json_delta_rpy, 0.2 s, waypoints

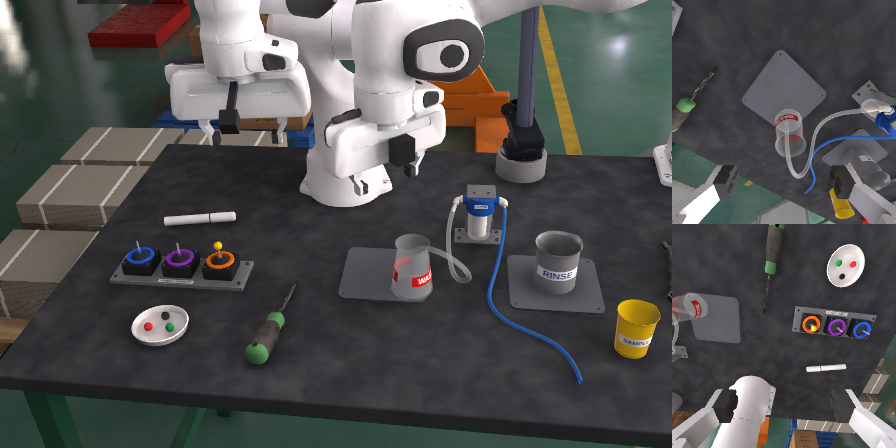R 359 -488 271, 0 0 -100, 0 -100 0, 80. L 356 -279 193, 0 1 -100, -57 82 1, 80. Camera 1321 -285 736, -84 -7 -54, -5 100 -5

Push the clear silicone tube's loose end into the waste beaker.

{"done": true}
